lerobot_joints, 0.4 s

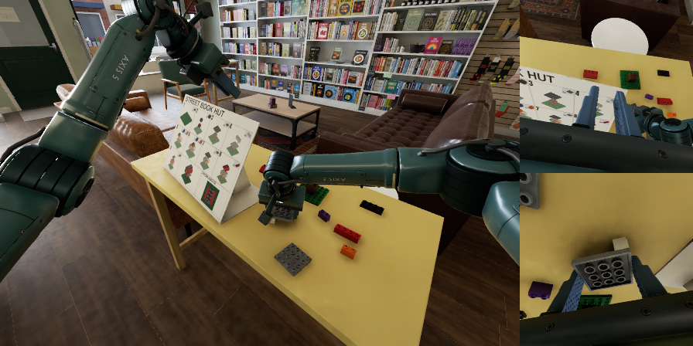R joints 94 15 -107 82 -107 72 -93, 566 -52 25, 36 -10 -93, 25 97 0, 63. L joints 87 16 -36 67 -114 91 -7, 640 84 341, 50 -50 -71, -72 -70 -1, 22. Torso joints 265. Base. Camera 118 2 452, 84 2 -55, 3 -100 0
{"right_j1.pos": 94.1, "right_j2.pos": 14.5, "right_j3.pos": -107.2, "right_j4.pos": 82.0, "right_j5.pos": -106.6, "right_j6.pos": 72.4, "right_j7.pos": -92.9, "right_grip.pos": 58, "left_j1.pos": 87.2, "left_j2.pos": 16.1, "left_j3.pos": -36.2, "left_j4.pos": 67.0, "left_j5.pos": -114.4, "left_j6.pos": 90.9, "left_j7.pos": -7.0, "left_grip.pos": 20, "t1.pos": 264.7, "forward.pos": 0.0, "left.pos": 0.0, "turn_left.pos": 0.0}

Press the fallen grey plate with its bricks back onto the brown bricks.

{"right_j1.pos": 97.4, "right_j2.pos": 15.9, "right_j3.pos": -104.7, "right_j4.pos": 81.8, "right_j5.pos": -100.3, "right_j6.pos": 76.9, "right_j7.pos": -94.3, "right_grip.pos": 56, "left_j1.pos": 87.1, "left_j2.pos": 16.1, "left_j3.pos": -36.2, "left_j4.pos": 67.0, "left_j5.pos": -114.4, "left_j6.pos": 90.9, "left_j7.pos": -7.0, "left_grip.pos": 20, "t1.pos": 265.3, "forward.pos": 0.0, "left.pos": 0.0, "turn_left.pos": 0.0}
